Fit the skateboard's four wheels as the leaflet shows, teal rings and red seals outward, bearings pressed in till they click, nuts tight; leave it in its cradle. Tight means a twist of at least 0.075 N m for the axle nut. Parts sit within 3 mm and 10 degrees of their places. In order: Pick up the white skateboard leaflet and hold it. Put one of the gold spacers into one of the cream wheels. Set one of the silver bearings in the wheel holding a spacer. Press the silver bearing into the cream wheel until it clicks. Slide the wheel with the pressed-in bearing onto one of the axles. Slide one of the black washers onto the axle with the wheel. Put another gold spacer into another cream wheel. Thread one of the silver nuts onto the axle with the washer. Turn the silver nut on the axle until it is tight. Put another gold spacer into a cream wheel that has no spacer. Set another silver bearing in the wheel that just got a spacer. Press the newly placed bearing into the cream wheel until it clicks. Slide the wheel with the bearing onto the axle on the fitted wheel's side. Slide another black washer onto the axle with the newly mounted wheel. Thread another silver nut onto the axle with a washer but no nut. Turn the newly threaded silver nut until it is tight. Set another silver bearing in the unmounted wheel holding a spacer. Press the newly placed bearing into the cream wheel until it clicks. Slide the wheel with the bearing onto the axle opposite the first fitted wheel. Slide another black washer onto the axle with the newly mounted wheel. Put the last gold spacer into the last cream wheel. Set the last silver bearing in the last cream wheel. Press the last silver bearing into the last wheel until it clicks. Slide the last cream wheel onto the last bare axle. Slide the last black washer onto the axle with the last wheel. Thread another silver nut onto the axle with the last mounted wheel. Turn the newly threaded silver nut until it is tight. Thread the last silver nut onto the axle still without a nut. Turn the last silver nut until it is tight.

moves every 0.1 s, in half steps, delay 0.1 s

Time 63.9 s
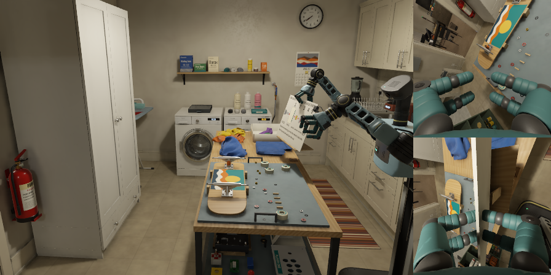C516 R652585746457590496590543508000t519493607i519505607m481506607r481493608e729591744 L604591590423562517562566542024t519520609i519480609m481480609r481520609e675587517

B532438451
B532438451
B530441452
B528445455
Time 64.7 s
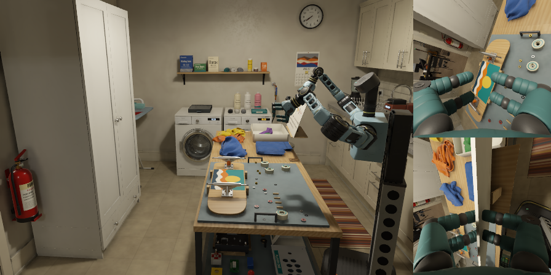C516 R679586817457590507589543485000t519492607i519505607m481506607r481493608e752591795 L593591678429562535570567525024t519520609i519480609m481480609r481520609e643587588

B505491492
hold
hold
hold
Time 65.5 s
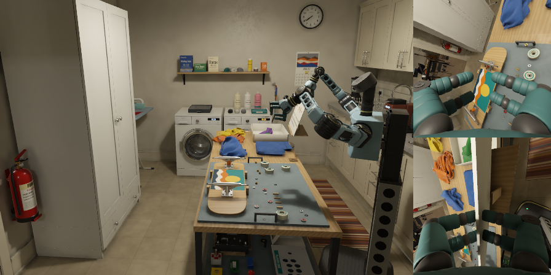C516 R682585824458590508588543482000t519493607i519505607m481506607r481493608e755591801 L593591688431562537571567523024t519520609i519480609m481480609r481520609e640587597

hold
hold
hold
hold
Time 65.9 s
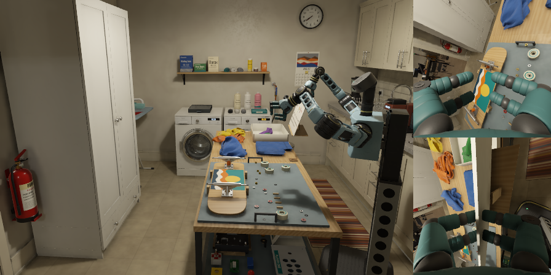C516 R683585823457590508588543483000t519493607i519505607m481506607r481493608e755591801 L593591688431561537571567523024t519520609i519480609m481480609r481520609e640587597

L497518490499498494500
L491538479497496488500
L483562468494492481500
L479576460492492477500
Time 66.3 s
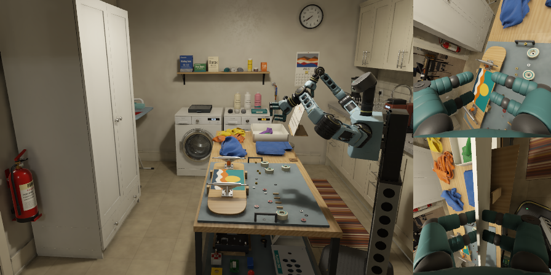C516 R683585824457590508588543483000t519493607i519505607m481506607r481493608e755591801 L592595686432564536573564523024t519520609i519480609m481480609r481520609e640589596

Rm500487490r500516483 L476586458492490474500
L477590456491490471500
L476592458491490471500
L477590456491490471500
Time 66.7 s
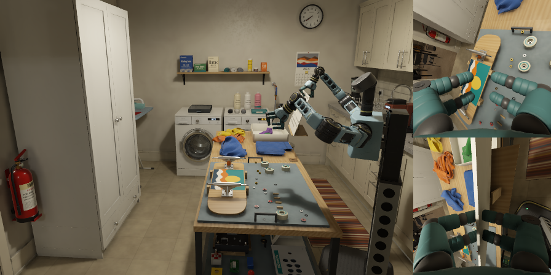C516 R682585823457590508588543483000t519493607i519505607m481506607r481493608e755591801 L588609680441575529581554524024t519520609i519480609m481480609r481520609e640593594

L474590457492490474500
L476590455490490473500
L474590457490488473500
L476590458491488471500e495514504
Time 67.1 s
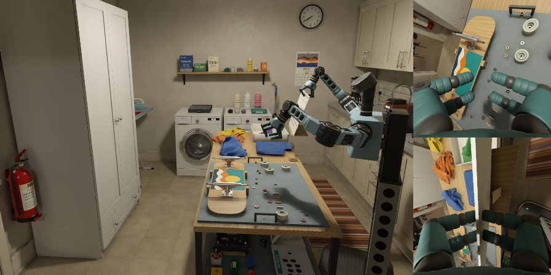C516 R682585823457590508588543483000t519493607i519505607m481506607r481493608e756591801 L584624673452585522587542526024t519520609i519480609m481480609r481520609e639597593

L476590458493490473500e494514505
L476590458493490473500e493516507
L477590456492490474500e490516510
L477592456490490473500
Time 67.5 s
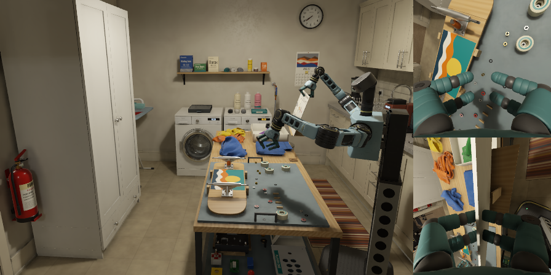C516 R682585823457590508588543483000t519493607i519505607m481506607r481493608e756591801 L580639666465593515591529530024t519520609i519480609m481480609r481520609e638600593

L476592458490490473500
L474592457490490473500
L474590457492490474500
L474590457492490474500
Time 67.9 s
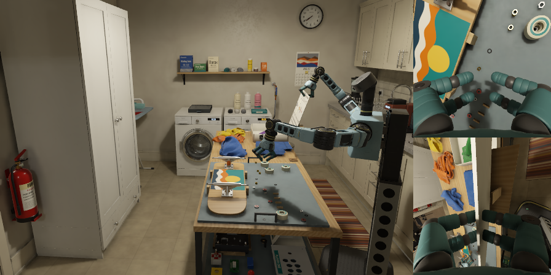C516 R682585823457590508588543483000t519493607i519505607m481506607r481493608e756591801 L576653661478597509593518533024t519520609i519480609m481480609r481520609e637602596

L478588459492490474500
L478584459492490477500
L482572467492492480500
L485556472494492484500
